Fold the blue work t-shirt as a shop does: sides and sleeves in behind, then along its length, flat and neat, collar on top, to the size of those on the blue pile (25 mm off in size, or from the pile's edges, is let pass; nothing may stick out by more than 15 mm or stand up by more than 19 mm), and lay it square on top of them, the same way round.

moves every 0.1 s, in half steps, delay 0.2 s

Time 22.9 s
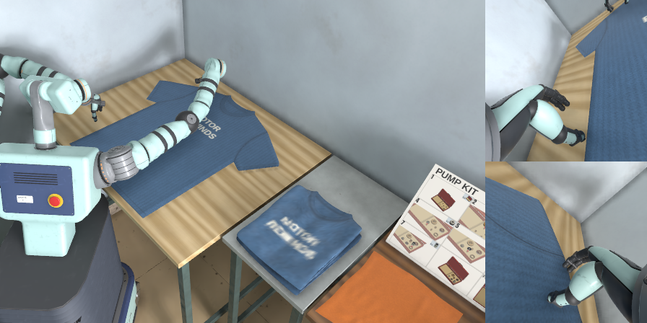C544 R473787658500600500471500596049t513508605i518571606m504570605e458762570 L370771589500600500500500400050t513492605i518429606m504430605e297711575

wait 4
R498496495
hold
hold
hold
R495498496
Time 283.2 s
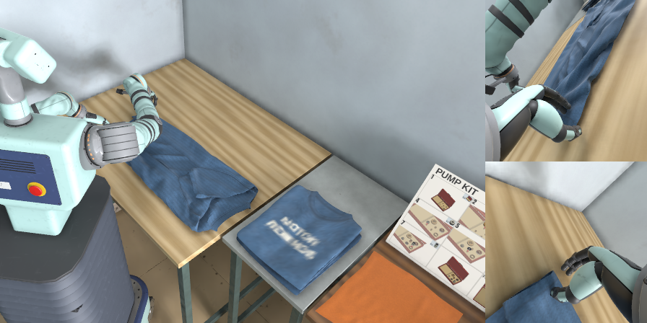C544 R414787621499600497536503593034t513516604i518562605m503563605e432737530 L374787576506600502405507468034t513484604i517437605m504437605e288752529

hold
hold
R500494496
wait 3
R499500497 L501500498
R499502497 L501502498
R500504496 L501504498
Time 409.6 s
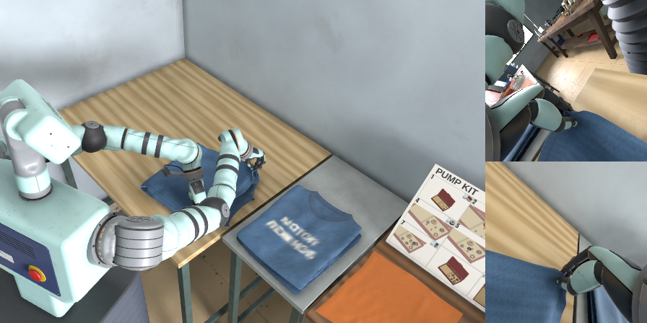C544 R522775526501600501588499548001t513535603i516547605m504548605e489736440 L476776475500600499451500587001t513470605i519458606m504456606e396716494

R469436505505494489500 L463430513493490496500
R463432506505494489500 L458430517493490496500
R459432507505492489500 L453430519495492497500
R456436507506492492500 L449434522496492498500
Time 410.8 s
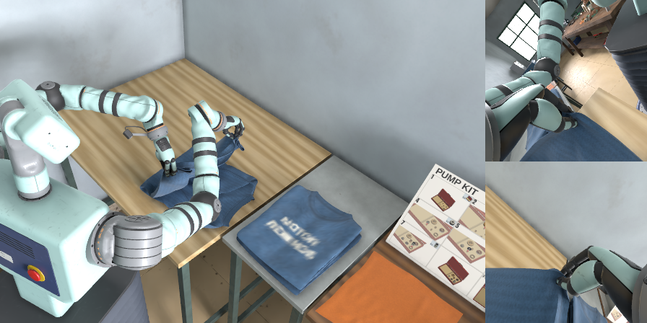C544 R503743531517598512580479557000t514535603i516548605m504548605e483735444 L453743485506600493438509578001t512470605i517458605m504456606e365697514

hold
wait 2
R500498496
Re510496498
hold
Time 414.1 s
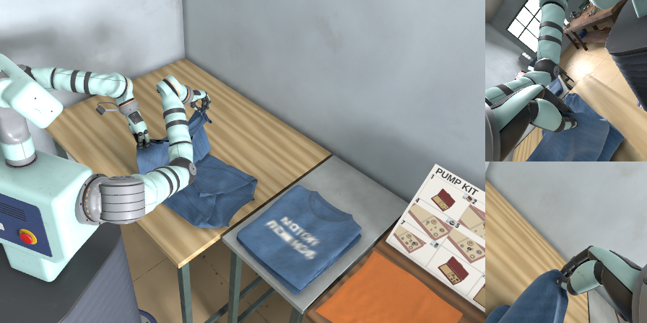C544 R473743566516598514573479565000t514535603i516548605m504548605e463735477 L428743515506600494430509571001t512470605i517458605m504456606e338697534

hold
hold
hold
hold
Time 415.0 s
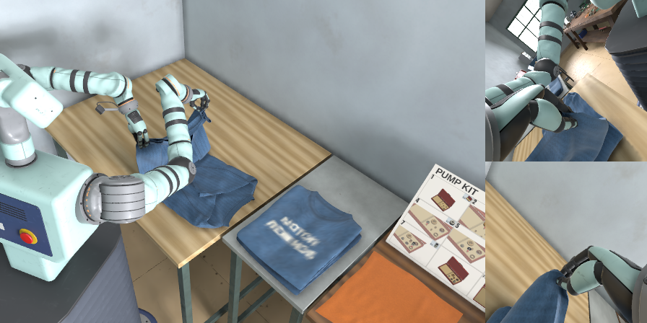C544 R470743569515598515572479566000t514535603i516548605m504548605e461735483 L426743518506600494429508570001t512470605i517458605m504456606e335697537

B533539527
B533538526
B529533523
B520523517
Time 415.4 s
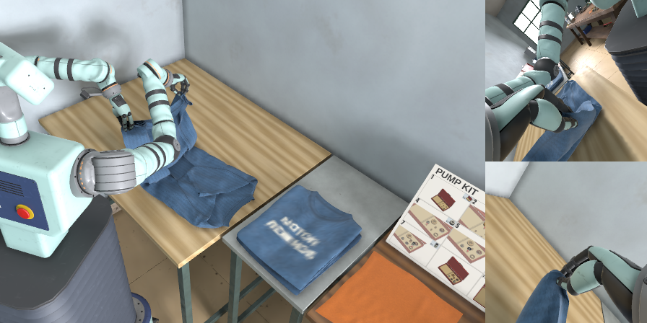C544 R449744595515598514567480571000t514535603i516548605m504548605e449735501 L408744540507600493424510564001t512470605i517458605m504456606e320697548

B510511509
hold
hold
hold
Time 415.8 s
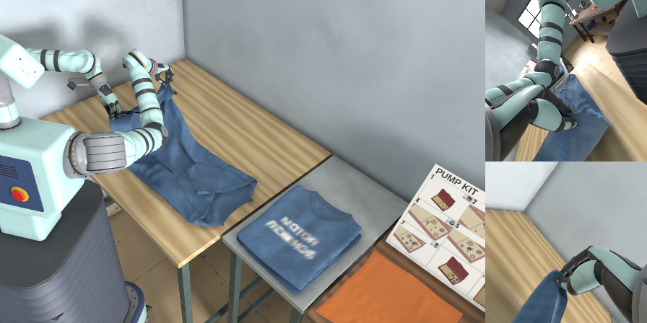C544 R437743606514598515564479574000t514535603i516548605m504548605e439736517 L398743550507600494422509561001t512470605i517458605m504456606e307696558

hold
hold
hold
hold
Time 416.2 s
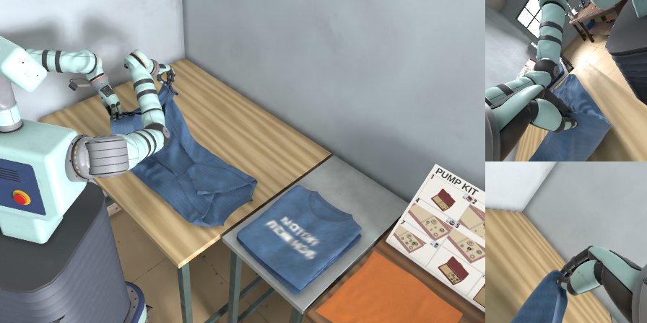C544 R437743606514598515564479574000t514535603i516548605m504548605e439735517 L399743550507600494422509561001t512470605i517458605m504456606e307697557

hold
hold
hold
R495500502 L492500503
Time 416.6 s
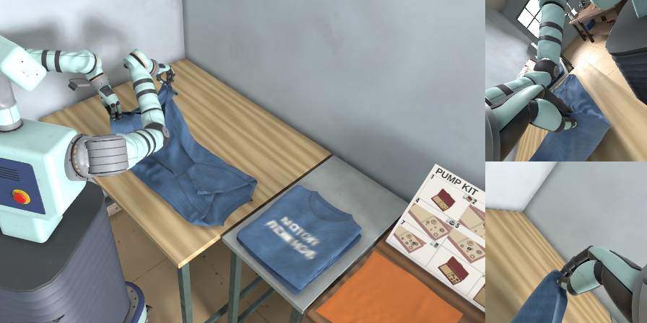C544 R437743606514598515564479574000t514535603i516548605m504548605e439735517 L399743550507600494422509561001t512470605i517458605m504456606e307697558

R488504505 L484504505498500499500
R478508509500498500500 L472508511499498497500
R469514514500496500500 L462512515497498496500
R462522519502496501500 L450520520495498496500
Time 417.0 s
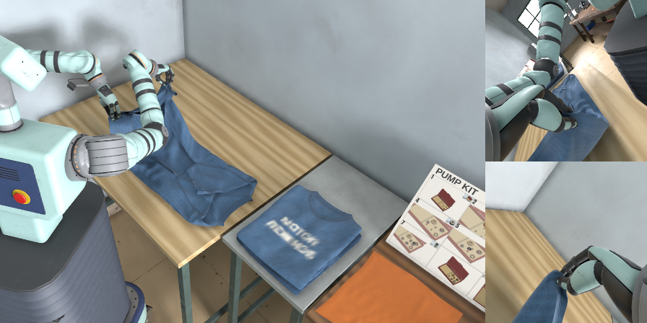C544 R436744607514598515564479574000t514535603i516548605m504548605e438735517 L396744551508599494421510561001t512470605i517458605m504456606e306698557

R456528521502496501500 L444528524495498496500
R452534521500494500500 L443534525496498494500
R454538522500494500500 L440540526496498494500
R455544520501492503500 L442544527495496493500
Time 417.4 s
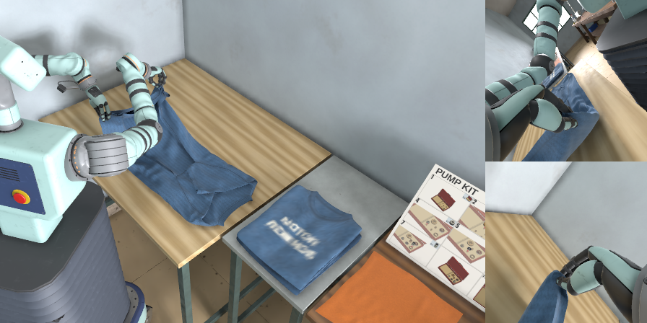C544 R427751612513598516562479576000t514535603i516548605m504548605e433734519 L386750556512599491421515559001t512470605i517458605m504456606e295703557

R457546519499488502500 L447546525494492490500e455536482
R461544516499488502500 L453548524494492490500
R467542513498490504500 L459548520493492492500
R475538510499492502500 L466544515495494493500
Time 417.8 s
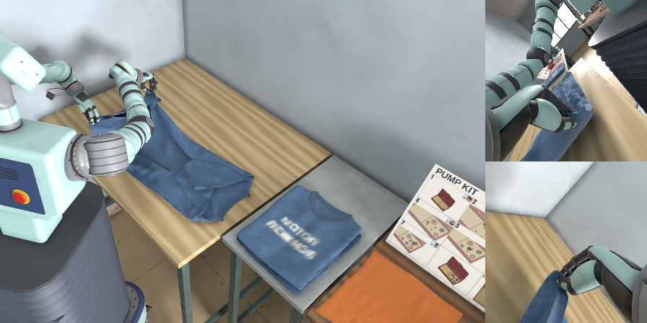C544 R415763618511598515556481581000t514535603i516548605m504548605e425731522 L372762563520597487420524554001t512470605i517458605m504456607e282714552

R479532505499492502500 L474536512496496494500
R487520503i501487495 L483524507497496496500
R493510501 L491514505
R496504498502498501500 L496506500500498500500
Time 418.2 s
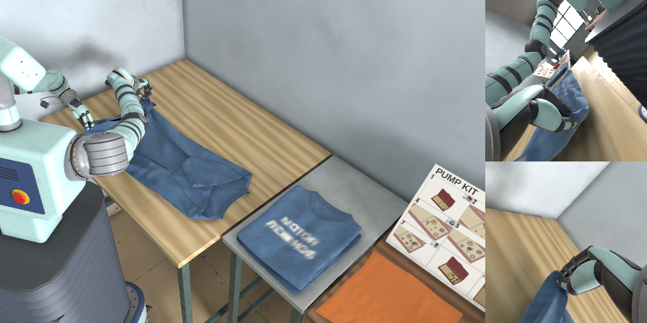C544 R411770620510598515552483584000t514535603i516548605m504548604e421730523 L366770566525595484419530550001t512470605i517458605m504456607e278720549

hold
hold
Rm500495498
hold
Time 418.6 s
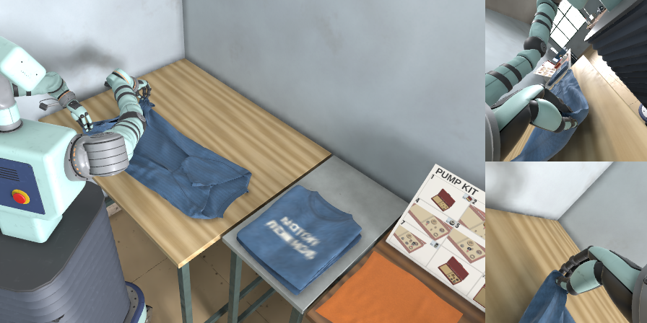C544 R410772620509598515551482584000t515534603i519547605m504548605e420729523 L365772567526595484419530549001t512470605i517458605m504456607e278721548

hold
L504496497
L505496498
hold
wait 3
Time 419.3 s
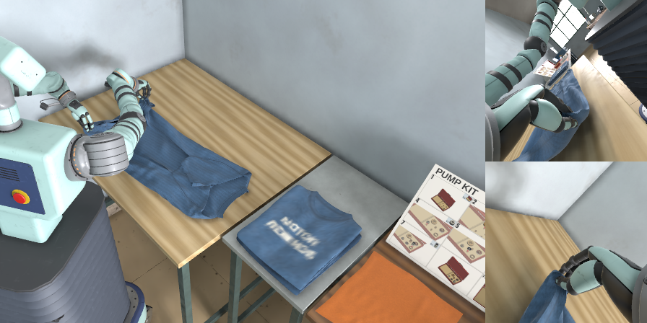C544 R410772620509598515551482584000t515535603i519547605m504548605e420729523 L366772567526595484419530549001t512470605i517458605m504456607e278721548

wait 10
Rt500516494
Rt499512495i498490496m500497498
Rt498501499i498499499m500502500
Rt498491501i499506500m500506500
Rt498488501i500508500m500507500
Rt499488501i500509500m500506500
Rt499493501i500505501
Rt500498500
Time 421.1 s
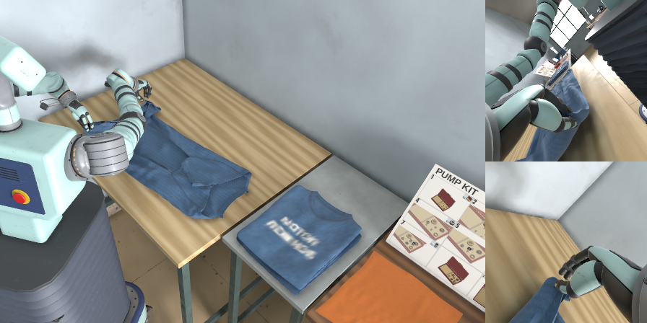C544 R410772620509598515551482584017t513525604i518554605m504555605e420729523 L366772567526595484419530549001t512470605i517458605m504456607e278721548

Rt500499500i500501500m500502500
R501494494t500494500i500506499m500507500
R501492494t500491500i500509499m500510500
R502492496i500508500
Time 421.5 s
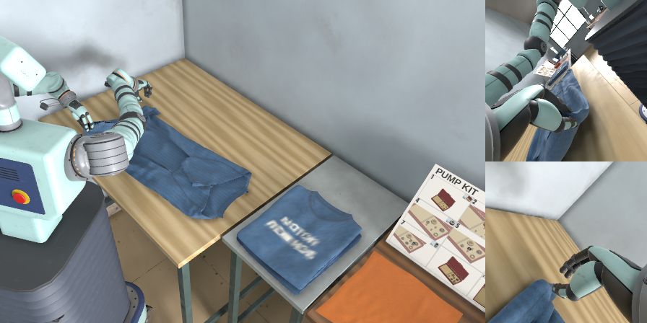C544 R410772620509598515551482584023t513521604i518557605m504558605e420729523 L366772567526595484419530549001t512470605i517458605m504456607e278721548

Rt500495500
hold
R500496496
Rt500499500i500501500
R501488498t500498500i500502500m500502500 L499500497501500498500
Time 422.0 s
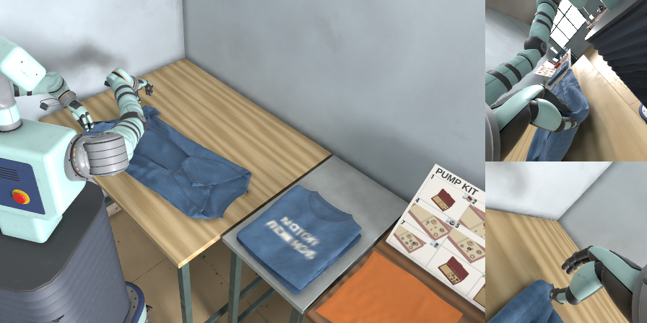C544 R410771620509598515551482584039t512513604i518565605m504566605e420729523 L366772567526595484419530549001t512470605i517458605m504456607e278721548

R498478504 L498504499499500497500
R499462506497500501500 L495510502497498496500
R503446508497502501500i500501500 L492518503498498495500
R512438499499504502500 L490524506496496494500e504534487
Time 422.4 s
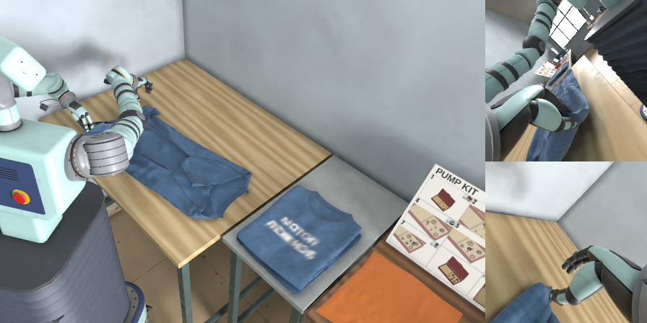C544 R410767622509599514551483584043t512512604i518567605m504568605e419726524 L365773567528595483419532549001t512470605i517458605m504456607e278723547

R525436486497504501500 L489528508496496494500e506544483
R537440476497504501500e538502499 L490528506496496494500e507544481
R547448468497506501500 L491524505496496494500e508536484
R543460468497504501500 L494518504498498495500e507524490
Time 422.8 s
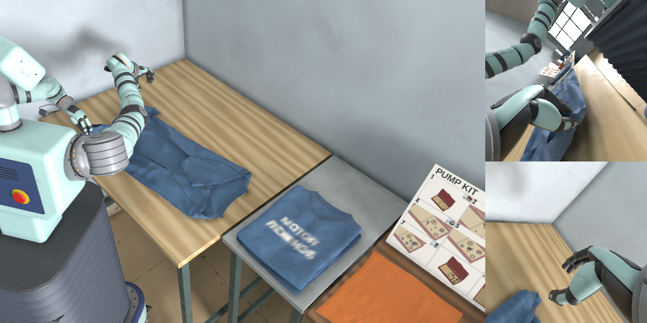C544 R413755621508599513553485583043t512512604i518567605m504568605e422724525 L363779569532593482419537546001t512470605i517458605m504456607e278729545

R532476471497502501500 L497512501499498497500e508518493
R520488483 L497504501e504512495
R508494493500502500500
L499498497
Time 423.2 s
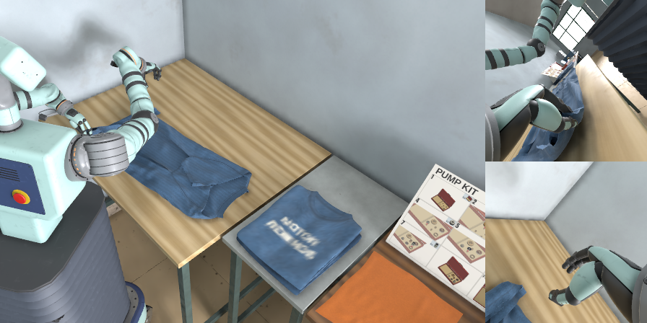C544 R421748615508599511555486582043t512512604i518567605m504568605e431728523 L362783570536591481420541544001t512470605i517458605m504456607e279735542

hold
hold
L497504501499500497500
L493512505
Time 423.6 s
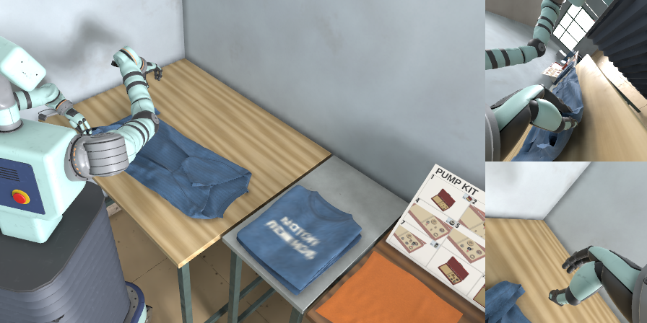C544 R421748615508599511556486582043t512512604i518567605m504568605e431728523 L361783570536591481420541544001t512470605i517458605m504456607e279735542

L493516505499500497500e515522492
L493514505500498496500e516524490
L495508502499498497500e512512495
L498500499e508504502
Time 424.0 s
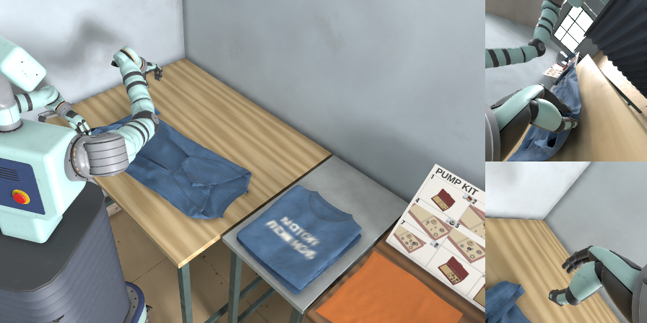C544 R421748615508599511556486582043t512512604i518567605m504568605e430728523 L360787572539590480421544543001t512470605i517458605m504456607e280739540

hold
R502496496
hold
hold
L502492496t503478491i499513494m500509495
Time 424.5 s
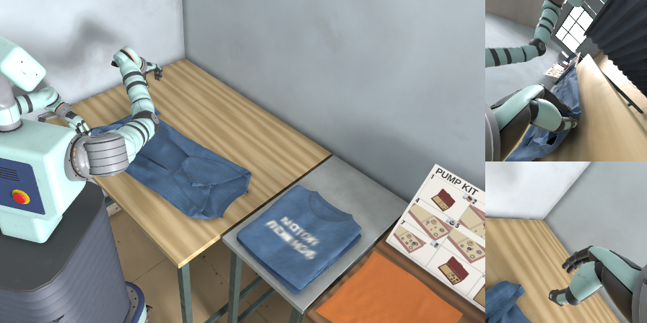C544 R421748615508599511556486582043t512512604i518567605m504568605e431728523 L360787572539590479421544543001t512470605i517458605m504456607e281740540

L504490495t502485495i500507497m500505497
L506488496t501498498i500494499m499496498
L506488496t501508499i500486500m500488498
L504490495t501514499i499481500m500486498
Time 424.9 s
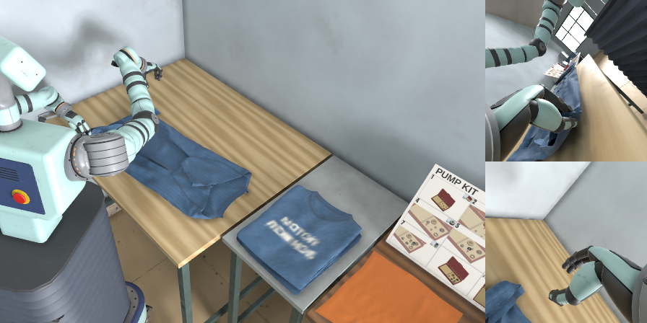C544 R421748615508599511556486582043t512512604i518567605m504568605e431728523 L360786572539590480421544543001t512470605i518458606m504455607e280739540

Lt500515500i499482500m500485500
Lt500508500i500492500m500492501
Lt500502500m500497501
hold
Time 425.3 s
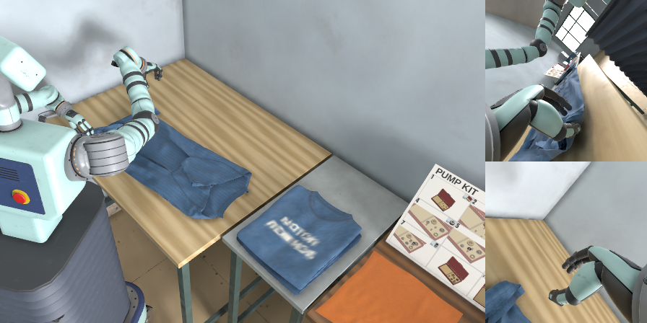C544 R421748615508599511556486582043t512512604i518567605m504568605e431728523 L361785572539590480421544543032t513483604i517438605m504439605e280739540

Li500501500m500501500
Rt500504500i500497500m500497500 L499496497t500503500i500497500m500497500
Rt500509500i500491500m500492500 L495494502t500505500i500496500m500495500
R504496493t500512500i500488500m500489500 L492492507t500504500i500496500m500496500
R507498490500498500500t500511500i500488500m500489500 L485486513501498503500
R512498490t500501500i500499500m499500500 L480482517502494505500
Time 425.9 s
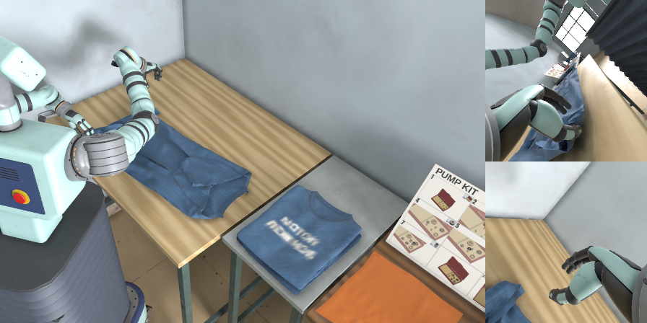C544 R421748615508599511556486582034t512516604i518562605m504563605e431728523 L360785572539590480421544543037t513485604i518436605m504436606e280739540

R513498486502498501500t501508498i500495498m500498499 L485476513503490508500
R515498483502496501500t500503500i500498500m500496500 L490472506503486508500
R520498481501496498500t501504499i500496499m500498500 L496466503503482508500
R522498482501496498500t501508498i500493499m500497500 L499462502504478511500
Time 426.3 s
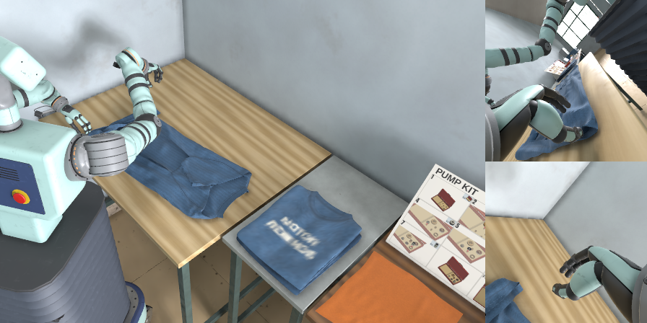C544 R423748613508599512555486582021t513523604i518556605m503558605e433730521 L356782576536591482417540539039t513487604i518435605m504435606e277736541

R523500480500494500500t500500501i500499501m500498501 L499460502504476511500
R525500477502494501500t500503500i500499500m500498500 L499458502504474511500
R528500476503494499500t499496501i500503501 L497460501503470513500
R530500475501494498500m500499500 L497462501504468511500e470456501
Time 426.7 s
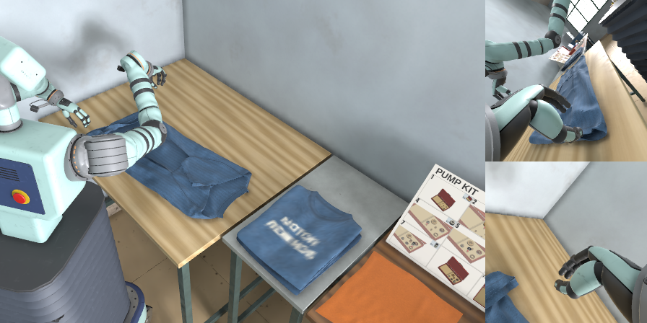C544 R428748610508599513552485584009t514530603i518550604m504554605e438734518 L355774577531594490409533526039t513487604i518435605m504435606e270731540

R528500474500494500500 L495466502501468507500
R528500474503494499500 L492468503500466504500
R528500474503494499500 L489470504498464504500
R530500475501494498500 L487470503498464504500
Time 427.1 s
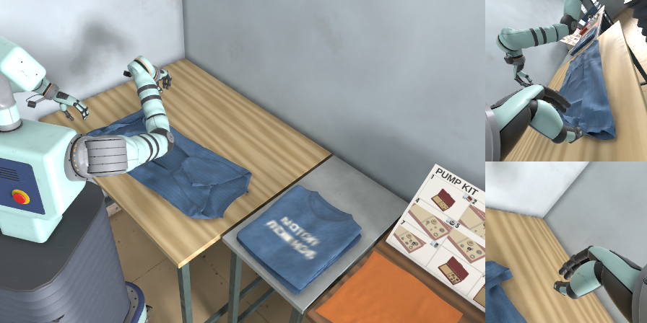C544 R435749604508599515547483587013t513526604i518552605m504553605e445740512 L354766579524597499403524500039t513487604i518435605m504435606e261719539

R530500475500494500500 L487472505500466504500
R528500476502494501500 L487476505499468502500
R527500477503494499500 L487478505499468502500
R524498478501494498500e528502478 L487482505498470504500
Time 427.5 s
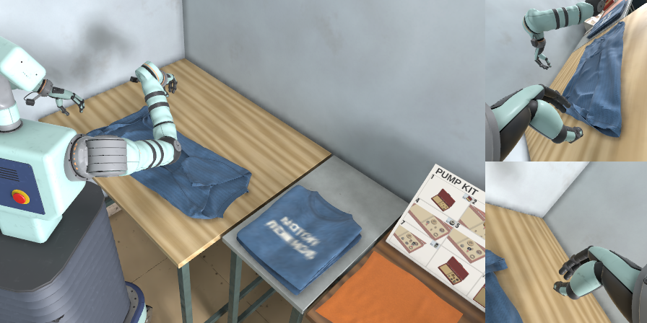C544 R441750599508598516543482589013t513526604i518552605m504553605e450742507 L351761580521598505405521477039t513487604i518435605m504435606e257712538

R524498478501496498500 L487484505498472504500
R523500480502496501500 L488486505501474503500
R520500483502496501500 L488490505501478503500
R516498486500496500500 L489492504499480502500
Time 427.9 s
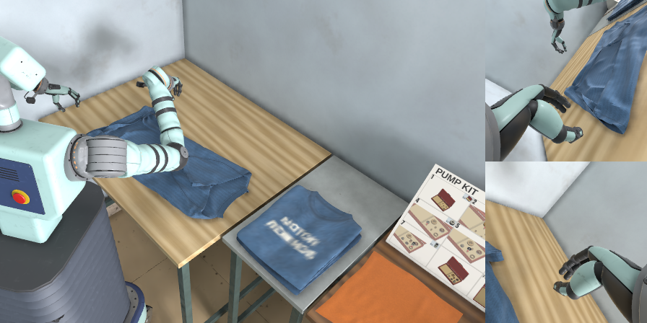C544 R447750594508598518539480590013t513526604i518552605m504553605e457744501 L348757582517598508414519453039t513487604i518435605m504435606e254708536

R512500488 L490494502499484502500
R509498491500498500500 L493496501499488502500
R506496492501498498500 L496496500500492500500
R505496494 L496496498500496500500
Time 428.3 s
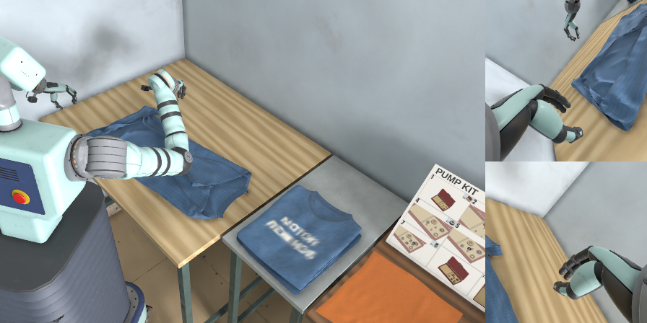C544 R450751592507598519536480591013t513526604i518552605m504553605e460745498 L345756583514598510421518441039t513487604i518435605m504435606e253708536

hold
hold
L501498498
hold
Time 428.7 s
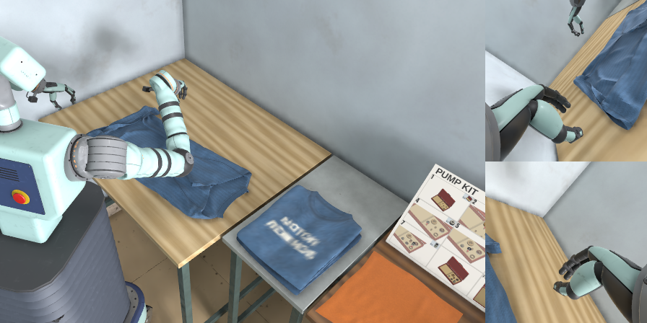C544 R451751591508598519536479591013t513526604i518552605m504553605e460745498 L345756583514598510423517439039t513487604i518435605m504435606e253708535

B500500499
B501499492
B503497480
B506496466
B507494454
B508492444
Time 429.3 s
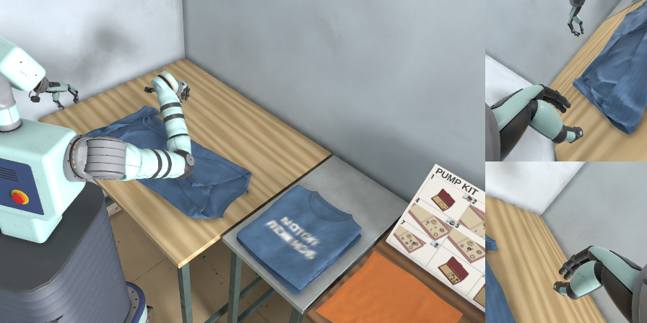C544 R455750589508598519538479590013t513526604i518552605m504553605e462745495 L349756584515598510421518441039t513487604i518435605m504435606e256708539

B510491436
B511491431
B510490428
B510490428
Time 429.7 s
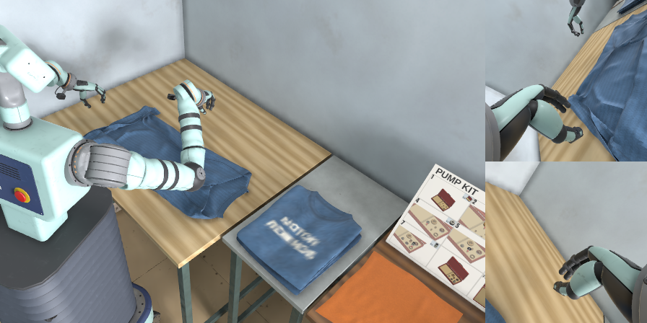C544 R485751571512598517555479581013t513526604i518552605m504553605e474745475 L380756587516598507411517458039t513487604i518435605m504435606e283708563

B510491431
B510491436
B509492444
B507494454
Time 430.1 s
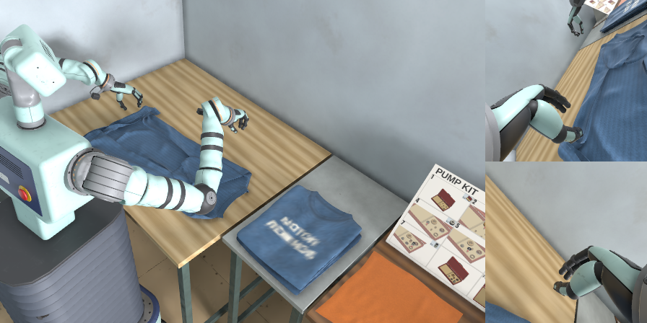C544 R510751547515598514570479569013t513526604i518552605m504553605e480745458 L410756583517598504405517476039t513487604i518435605m504435606e307708577

B505496466
B503497479
hold
hold
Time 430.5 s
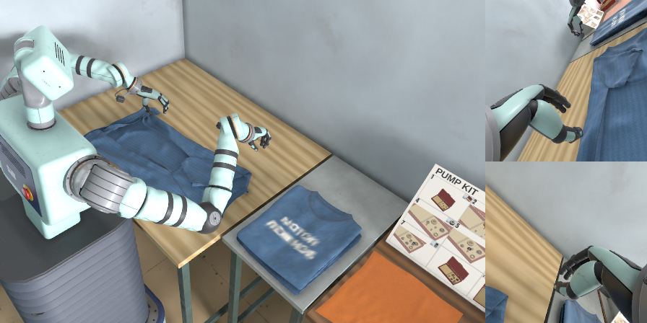C544 R526751526516598512579480558013t513526604i518552605m504553605e483745442 L432756577517599501402517490039t513487604i518435605m504435606e329708585

hold
hold
hold
hold
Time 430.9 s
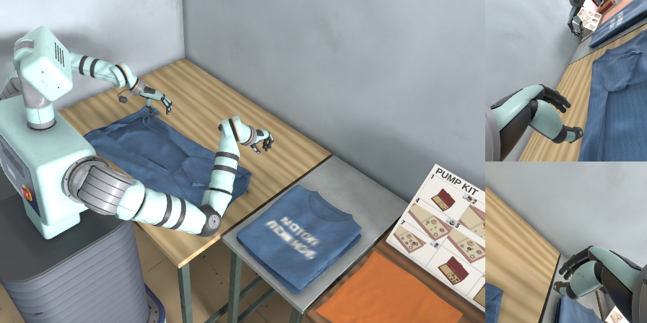C544 R527750524517598512580479557013t513526604i518552605m504553605e484745441 L434756576517598501402518491039t513487604i518435605m504435606e331708586

hold
hold
hold
L502496501
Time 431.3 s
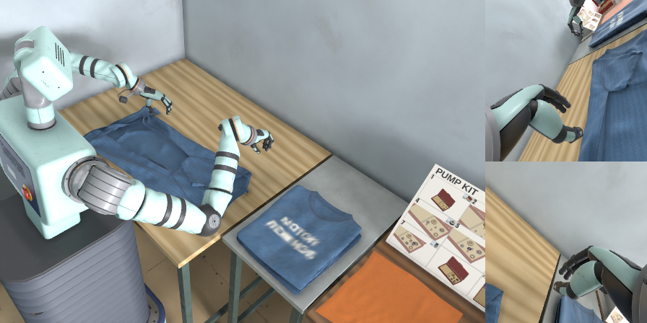C544 R527751524517598512580479557013t513526604i518552605m504553605e484745441 L434756576517598501402517491039t513487604i518435605m504435606e331708586

L512492512504496497500e510518498
L524488532509488495500e518542495
L530486557509478495500e525566490
L524488583509468495500e527586482
L504498605505456498500e524598469
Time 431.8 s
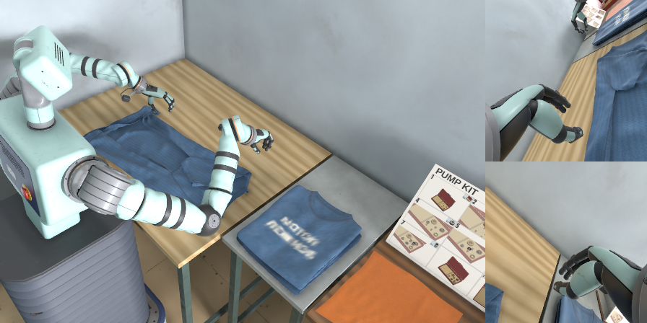C544 R527751524517598512580479557013t513526604i518552605m504553605e484745441 L438754582519598506403520486039t513487604i518435605m504435606e334716585

L472518616498446504500e519602458
L441542611492444507500e510598452
L423560594488448512500e506586452
L423560567487458514500e505564458
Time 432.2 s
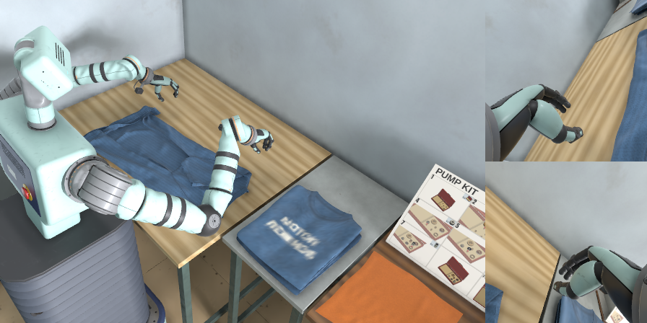C544 R527751524517598512580479557013t513526604i518552605m504553605e483745441 L436757605515598511413518454039t513487604i518435605m504435606e338737577

L444542537491472509500e503540470
L474518512497486505500e504518487
L493502501
hold
